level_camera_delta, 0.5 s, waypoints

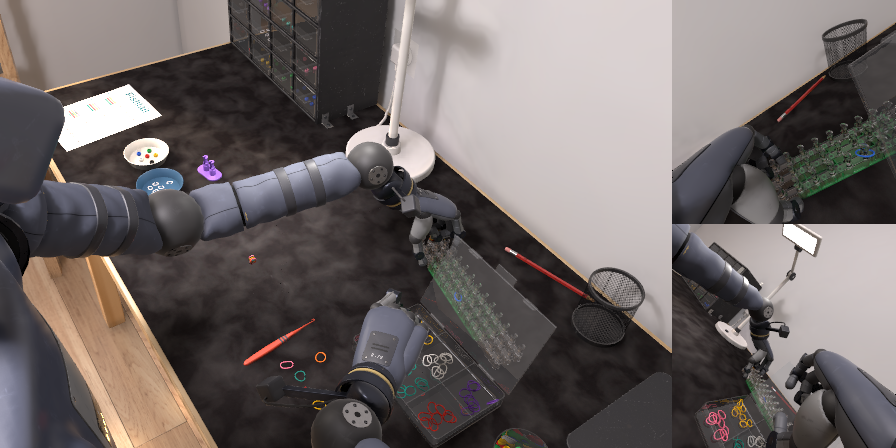R 110 723 542, 30 77 56, 21 -62 75, 18, tips 17 24 107, 17 70 108, 7 43 75, -10 40 66, -21 39 59. L 217 830 798, 16 97 -20, -92 7 -37, 27, tips 15 -18 124, 15 -75 125, 6 -43 75, -10 -40 66, -21 -39 59. Camera 850, 3 69 72, 100 -5 0

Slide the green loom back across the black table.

R500500500500500500501t500500500i500500500m500500499r500500500l501500499 L517501481500503500485t501492499i501508499m500500500r500500500l500500500
